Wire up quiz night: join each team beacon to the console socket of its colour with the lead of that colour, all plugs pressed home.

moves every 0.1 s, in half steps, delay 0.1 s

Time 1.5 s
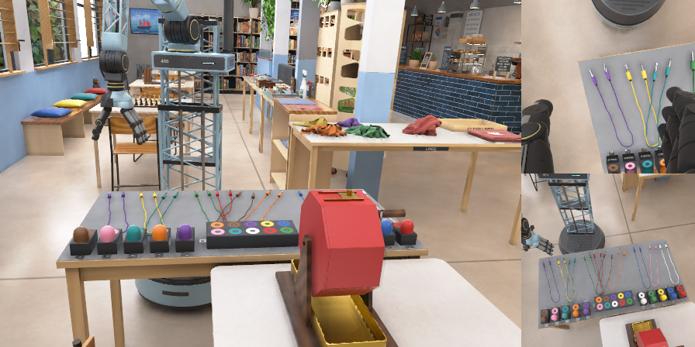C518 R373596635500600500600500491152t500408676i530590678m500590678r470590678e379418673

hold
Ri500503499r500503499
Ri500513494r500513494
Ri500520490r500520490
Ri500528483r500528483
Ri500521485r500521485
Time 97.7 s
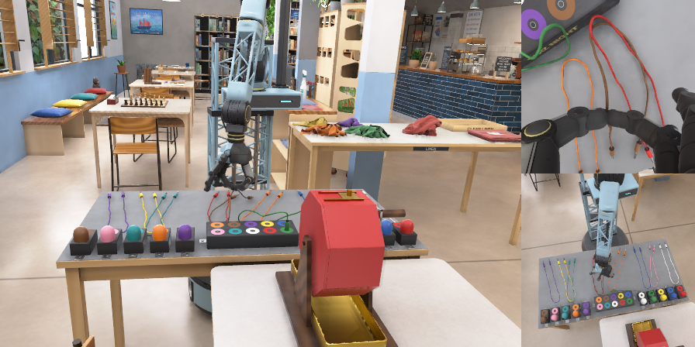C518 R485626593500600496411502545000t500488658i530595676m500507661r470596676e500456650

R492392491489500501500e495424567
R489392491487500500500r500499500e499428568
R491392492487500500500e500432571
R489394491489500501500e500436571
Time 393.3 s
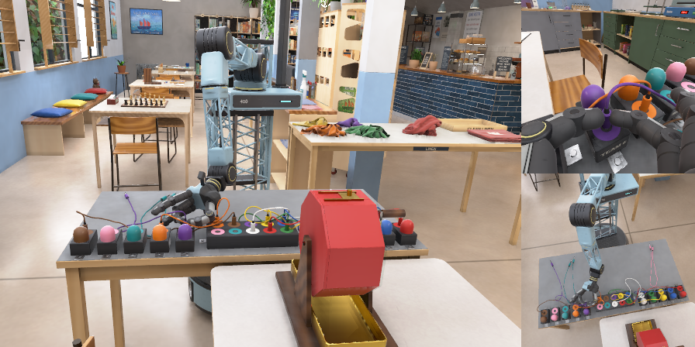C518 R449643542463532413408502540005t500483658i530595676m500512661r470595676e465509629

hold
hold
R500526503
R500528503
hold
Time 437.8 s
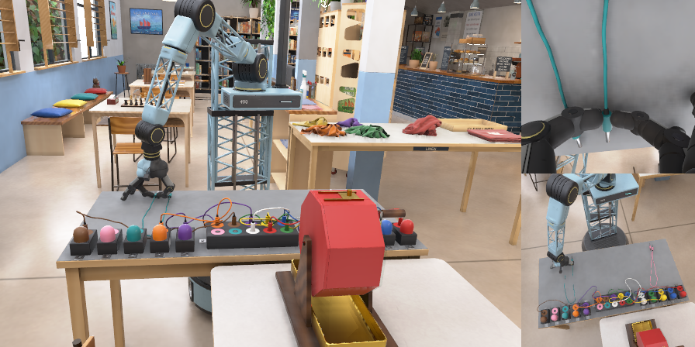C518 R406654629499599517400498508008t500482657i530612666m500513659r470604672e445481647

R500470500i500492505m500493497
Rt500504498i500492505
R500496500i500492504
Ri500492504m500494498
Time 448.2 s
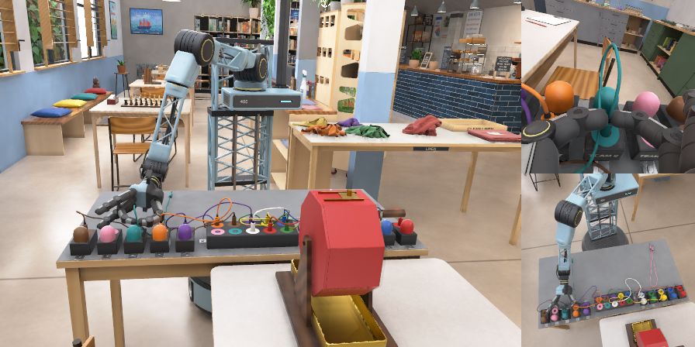C518 R412641536498534406401485497001t500488656i530606671m500512659r470602672e446512636

R497504503t500504496i500509493m500486491r500511494
R497500503t500490501i500511491m500506500r500520488
R502496501t500486503i500515489m500513501
R504482511t500485503i500512491m500516501r500513490
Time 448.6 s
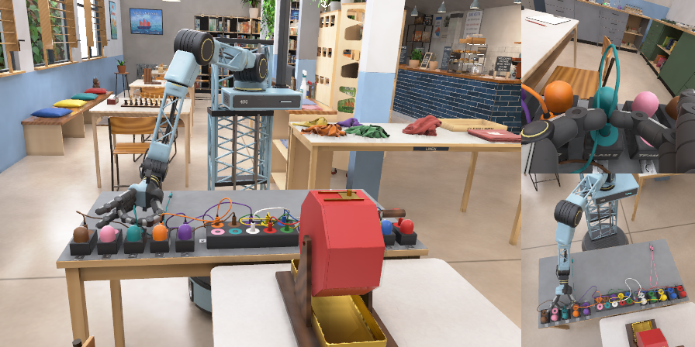C518 R412641536498534406401485497008t500483657i530609669m500514659r470615665e446511636

R503460524t500490501m500510501e508456507
R499438547507500501500t500496499m500503500r500505495e512422513
R501424564516502500500t500500499i500505496
R502422578523502501500i500505496m500499500r500502498
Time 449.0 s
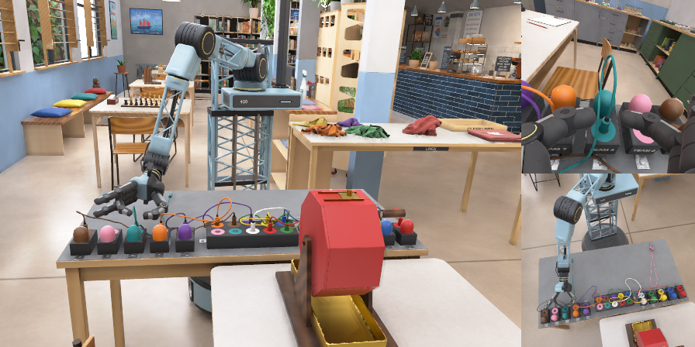C518 R412632543497537407401484497031t500472658i530617664m500526660r470622659e448497639

R504432585530504502500i500505496r500505496
R502448584534506503500i500505495
R506468576537508506500r500503498
R505488562536510507500i500504496
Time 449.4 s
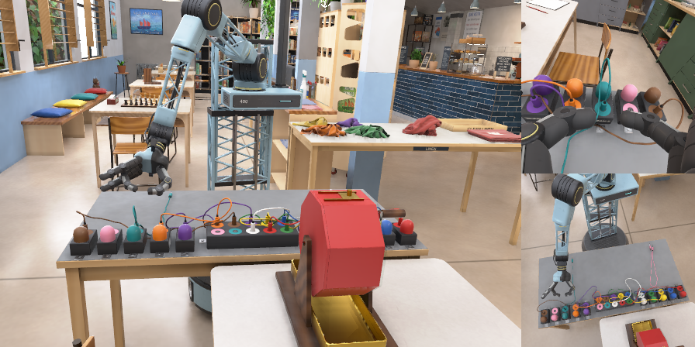C518 R413620560493554416401483497029t500473658i530621660m500525660r470625657e455474646

R505500544529510506500i500503497
R505506534523508507500i500503497
R504510535523508507500e544478501
R504510541528508508500i500503497e547478501
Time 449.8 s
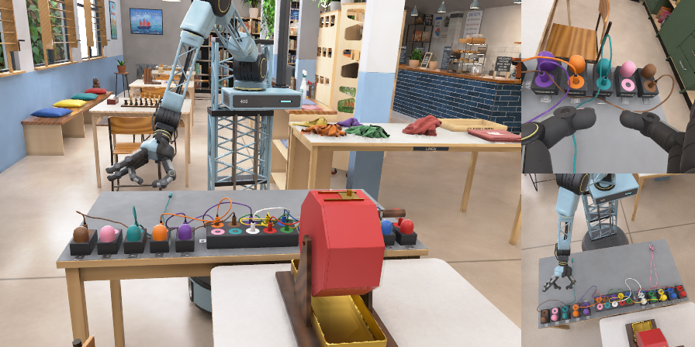C518 R414621569486569429402479500029t500473658i530619662m500525660r470624658e463467648

R506516548535510509500i500503497e548478502
R506518555539510510500i500503497e544478504
R507518556540510508500i500503497e536482504
R505516552536508507500
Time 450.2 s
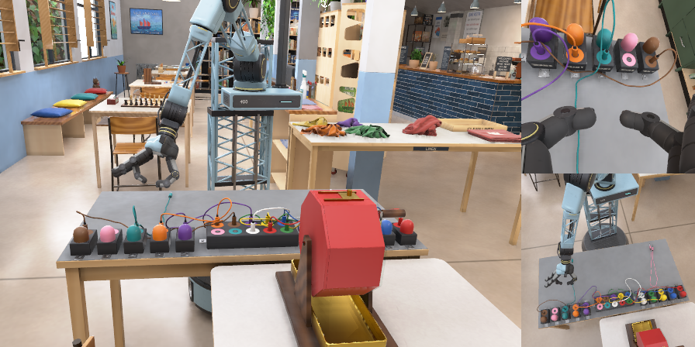C518 R415624578479580444403475501029t500473658i530617663m500525660r470624658e469464648

R504512538527506505500
R503512534526504504500
R504514538529504504500i500506495
R505518549533504502500
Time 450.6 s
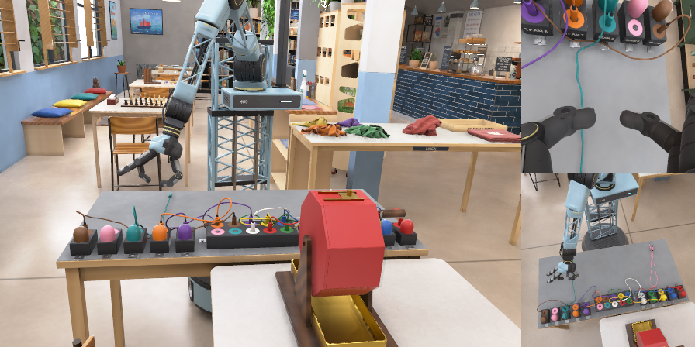C518 R416627588474590466404471499029t500473658i530616665m500525660r470624658e472461649

R506522561537504500500
R505522562537504500500i500505496
R504520556535502499500i500505496
R505518546530502496500i500505496
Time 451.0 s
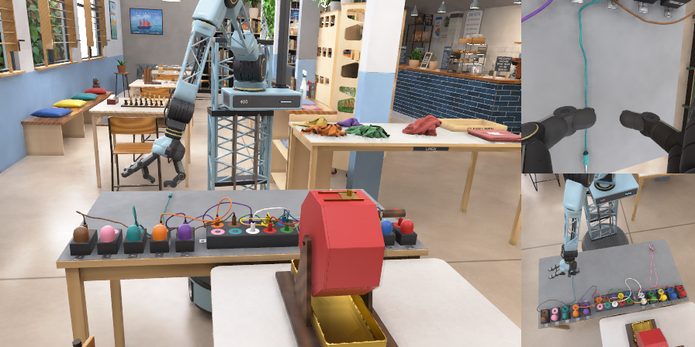C518 R417631601473595489404472495029t500473658i530620661m500525660r470624658e466462650

R502514541524502497500i500504496
R502516544524502494500
R507522556532502490500i500503497e442520506
R505526571537504487500e432530505
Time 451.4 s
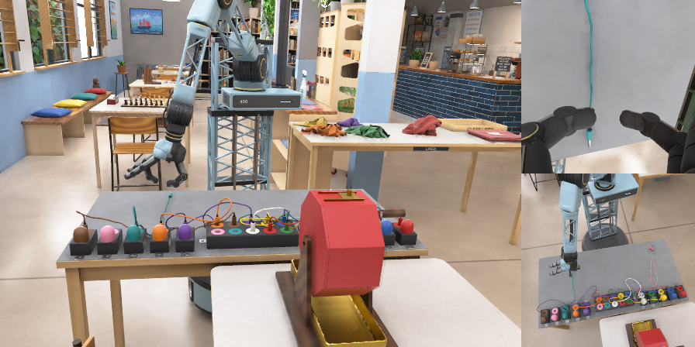C518 R418634609475597504403475492029t500473658i530622660m500525660r470624658e461463651

R503530576537506484500e434536504
R504532578536508483500i500504496e438544499
R503538579536508483500i500504496e440552496
R501544569529506485500e451554492
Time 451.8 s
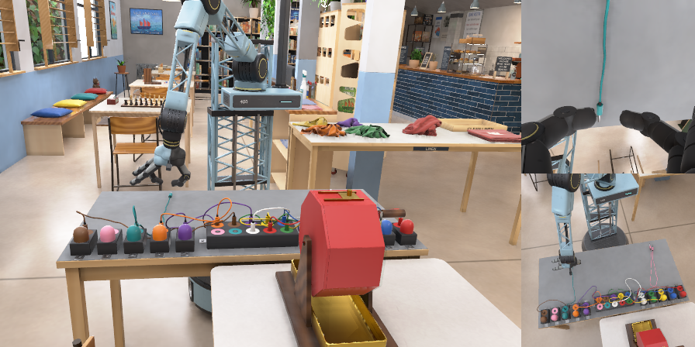C518 R420640626487594531401489491029t500473658i530622659m500525660r470624658e446473651

R498550554518504492500e465550488
R500540534
R500520516501500498500
hold
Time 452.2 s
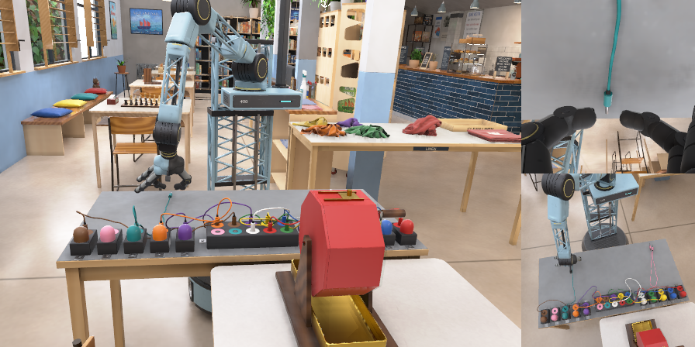C518 R420648636493591542400496493029t500473658i530622659m500525660r470624658e441480650

hold
hold
R498524499t500502500i500503497m500499500
R497546497500502500500t500505500m500495500
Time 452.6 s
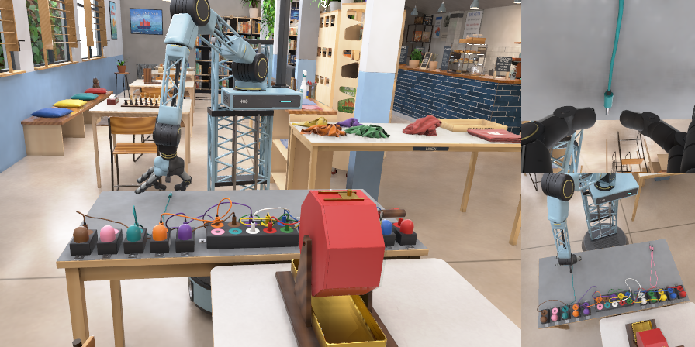C518 R420649636493591541400496492029t500473658i530622659m500525660r470624658e440481649

R498552499
R498536499t500504500m500495500
R500518503t500503500m500495500
R502512501501500498500m500495500
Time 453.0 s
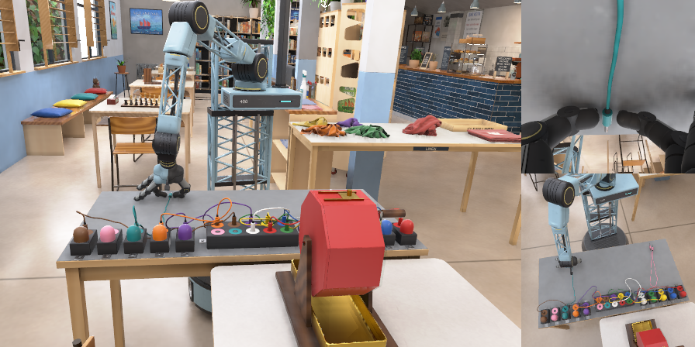C518 R419657636493591542400495494020t500477658i530624657m500520660r470624658e440487646

Rt500502501m500495500
Rt500502501m500495500
Rt500503501m500495500
Rm500495500
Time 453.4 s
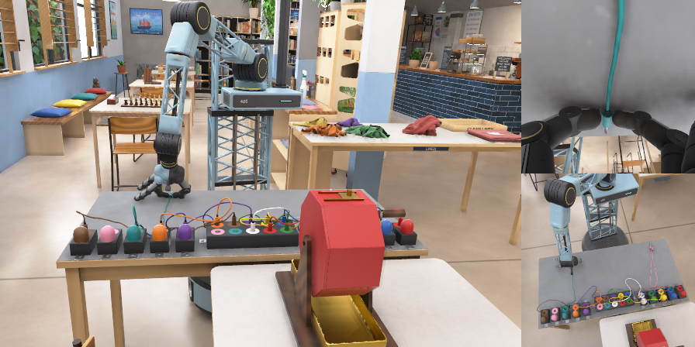C518 R420657636492591541400495494012t500479656i530625657m500515660r470624658e441487646

Rt500503501m500501500
Rt500500501i500499501m500498499r500501499
Rt500501500i500496503m500495497r500498502
R499508502t500502499i500492507m500492496r500493506
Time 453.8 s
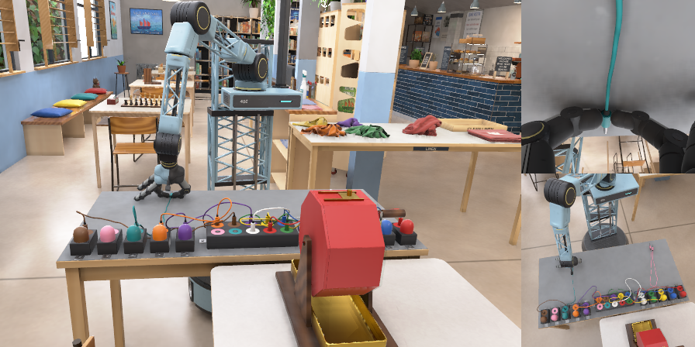C518 R420657636493591541400495494009t500481656i530625657m500513660r470623658e441487646

R499502502i500488510r500490508
R499496502t500502500m500496499
R502486501i500491508m500497499r500496503
R503476503t500504499m500496499r500498501
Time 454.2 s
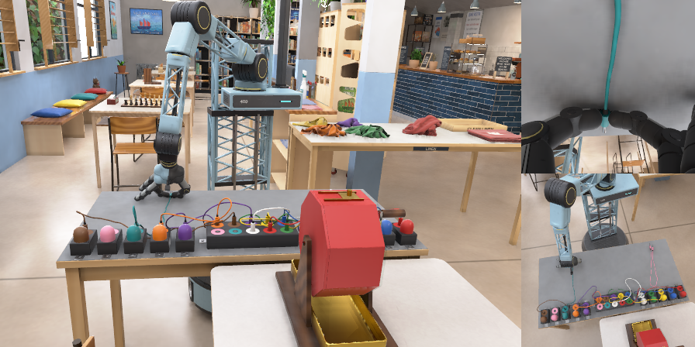C518 R419657636492591541400494494007t500480657i530621661m500510659r470614666e442486646

R502468501t500505499i500495504m500495498r500497502e486476520
R499466502i500496503r500495503e489474519
R500476500t500503499m500496498r500494504e491482513
Ri500499500m500497499r500496502e495494506
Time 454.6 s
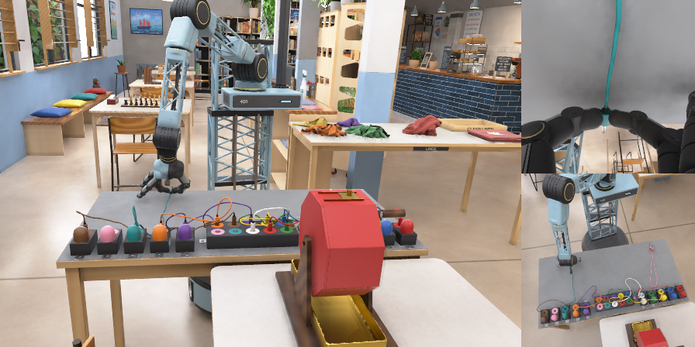C518 R419650636493591542400496493006t500481658i530613667m500511660r470610669e441481649

Ri500501499
hold
Ri500498501
R500500500
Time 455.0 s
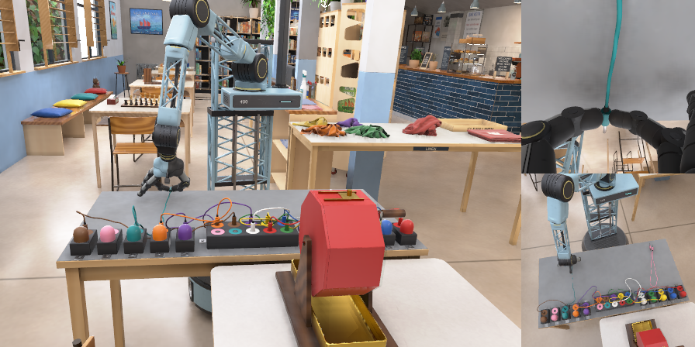C518 R420650636494590542400496494006t500481658i530612667m500511660r470606670e440481650

R508490491496500499500
R524472476487500500500i500498501
R539452457479500500500
R553442445472500499500
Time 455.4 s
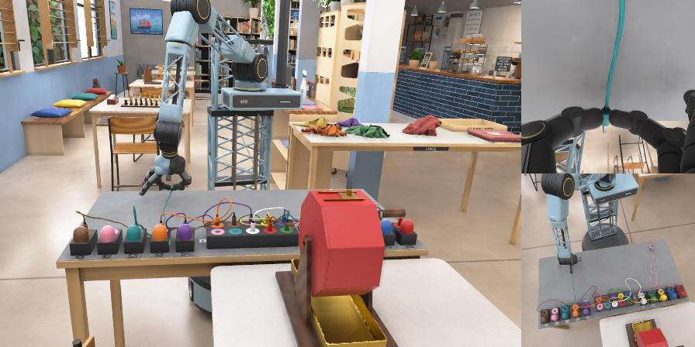C518 R422646633494593537400496494006t500481658i530608669m500511660r470607670e441478651

R555444442470500498500
R553452445470498498500
R545464454473498498500i500499500
R533474465479500497500
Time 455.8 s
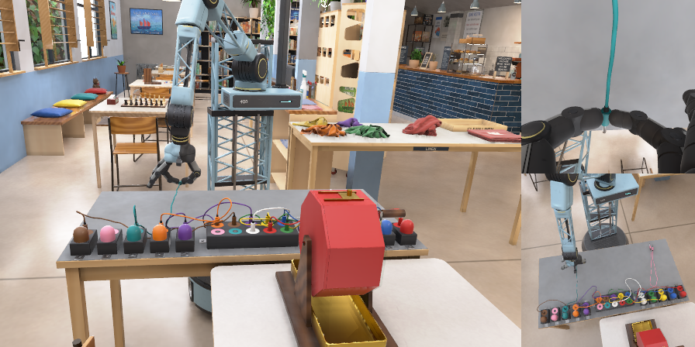C518 R434635620494599515400495494006t500481658i530607670m500511660r470607670e450462657

R532478466479500497500t500503498i500498501m500496498r500498501
R539474457473500498500t500502499m500497499r500499501e517468517
R549470450467500498500i500500501e526464519
R549468450467500498500r500501500e531466516
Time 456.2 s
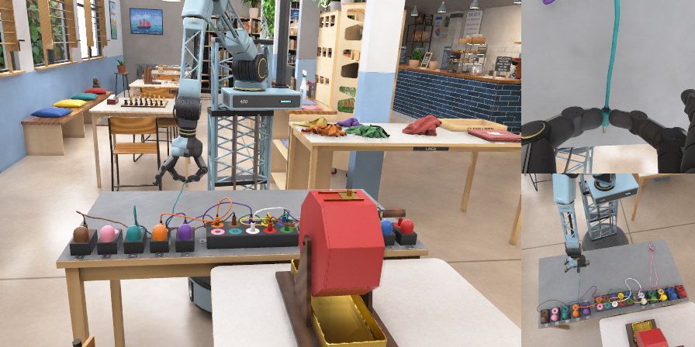C518 R442630611495600497400494495006t500481658i530606670m500511661r470606671e454456660

R542474457472498499500t500503498i500499501m500496498r500499500
R532478466477498499500i500497501m500495498r500497501
R532480466479500497500i500498501m500497499
R541474456471500496500r500501500
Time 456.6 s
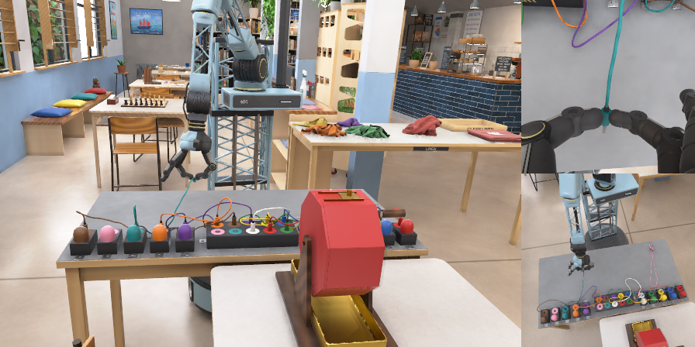C518 R449625602495598480400494495006t500482657i530604672m500511661r470603672e460451661

R550470448467498498500i500501499r500502499
R550470451467498498500i500501499m500496498r500502499
R542474457473500498500t500502499m500497498
R529482467477500499500m500496498
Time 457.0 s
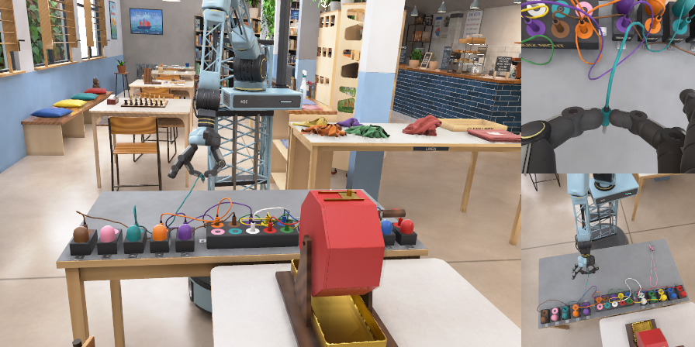C518 R458619592497591460400494495006t500482657i530605671m500511661r470606671e470448661

R530480465477500499500m500497498
R542474457470498498500m500496498
R550470448467498498500i500501500m500497498e556502484
R549472450467500498500
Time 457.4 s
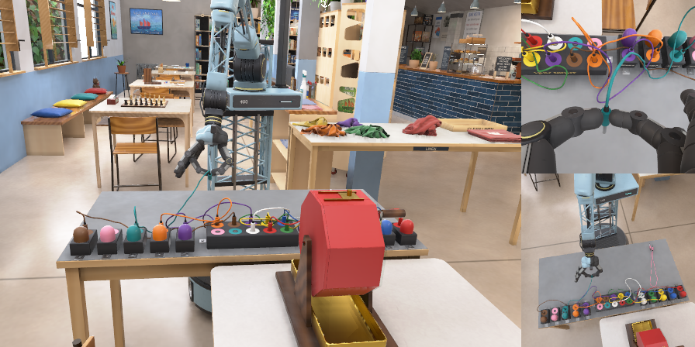C518 R466614583498582443400494496006t500482657i530606670m500511661r470606671e479448659

R542478457473500498500t500503498i500499501m500496497r500499500
R530484468480500499500i500496502m500495497r500497502
R528484461479500500500t500504498i500495503m500494497r500494503
R542480441472498499500t500503499i500496502m500496499
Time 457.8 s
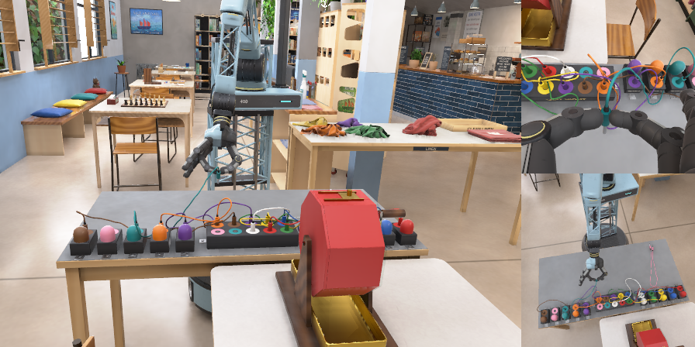C518 R472610575498573432400494496006t500482657i530604672m500511660r470604672e484449656

R550480427469498497500i500499500r500499500
R545486426471498496500t500503498m500496498e532536469
R535492435477500499500i500499500m500495497r500501500e530536471
R530496449483500498500i500497502m500494496r500497502
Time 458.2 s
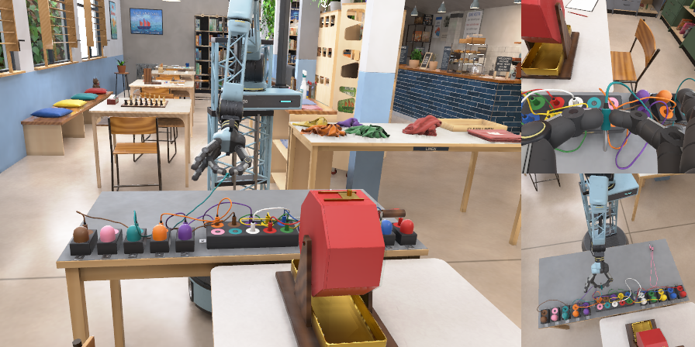C518 R482606559500558418400495496006t500482657i530602673m500511661r470602673e491456650

R525504450483500498500t500504498i500495503m500493496r500495503
R527524441480498499500i500495503m500494497r500495502
R531546437479498500500t500503498i500497501m500495497
R524566447480500499500t500504498i500498501m500494497r500498501
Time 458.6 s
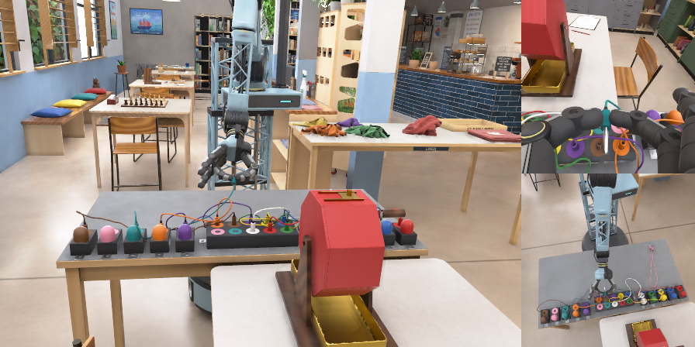C518 R487610547501547412400495496006t500482657i530596676m500511661r470596675e494467642

R510574467483500498500m500493496e510600445
R504580480486500498500t500505497i500499500
R503576487489500498500r500499500
R503566490490500499500t500505498i500499500m500490495
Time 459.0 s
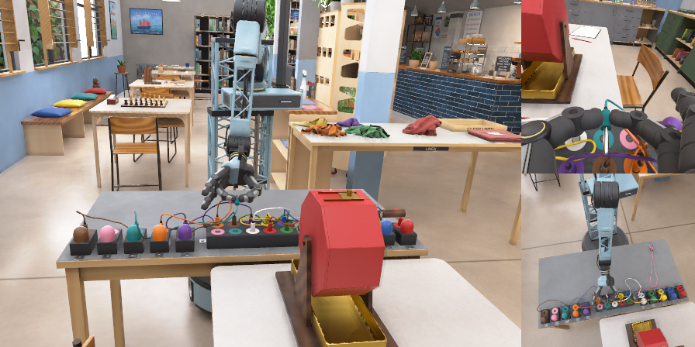C518 R489625541501538408400495497006t500482657i530595676m500511661r470595676e494487632

R500546494r500499500
R500524497
hold
hold
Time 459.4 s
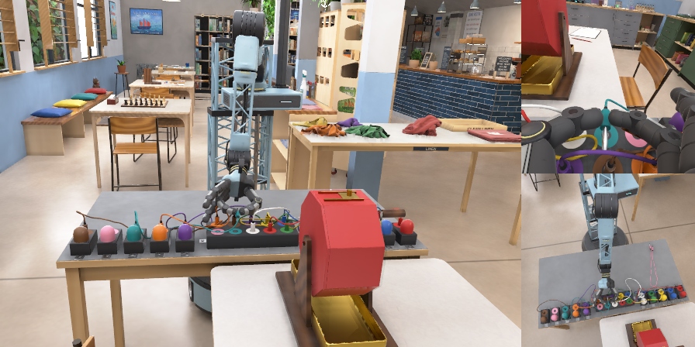C518 R489631540501536407400495497006t500481658i530595676m500510661r470594676e494494630

R482490524503500500500
R465480547506500500500
R449470562507500498500e473450519
R445472567511500499500
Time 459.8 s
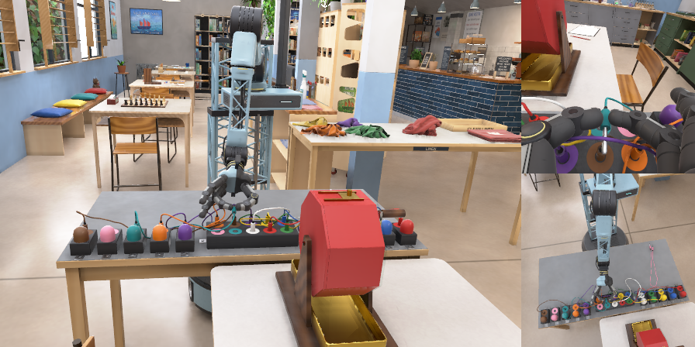C518 R483628548501539408400495497006t500481658i530595676m500510661r470594676e491488632

R447484571517504502500
R446496572525510505500
R448508566530510505500
R456514557530510505500
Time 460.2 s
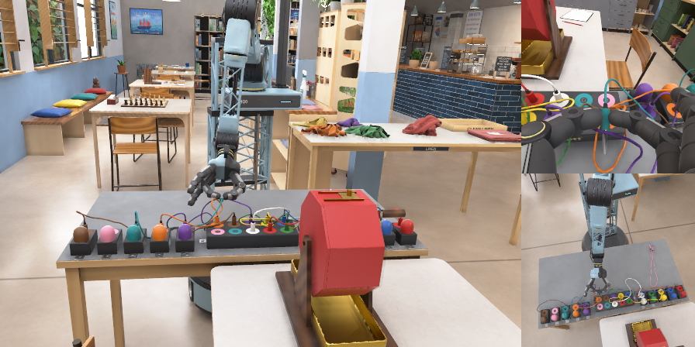C518 R474627561497550413400494500006t500481658i530595676m500510661r470594676e488480636

R464512545526506504500
R473510535520504501500e500476513
R470512538521502500500
R465514544524502500500t500505498m500493496
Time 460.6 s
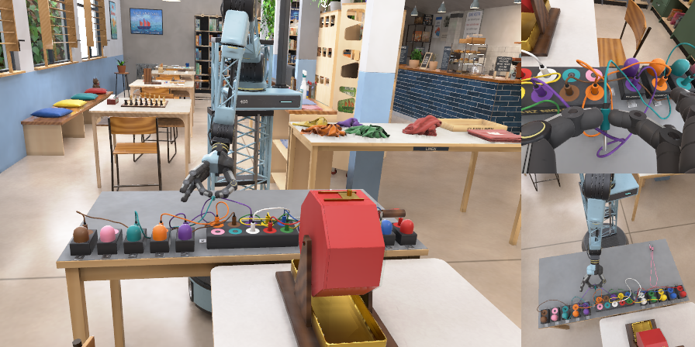C518 R467630571493565424400492503006t500481658i530595676m500510661r470594676e486472640

R465510541523500501500i500503499r500503499
R472508536520498499500
R468512541522496495500t500504498i500501500m500495497r500502500
R457518553526494491500t500504499i500499501m500495498r500499500
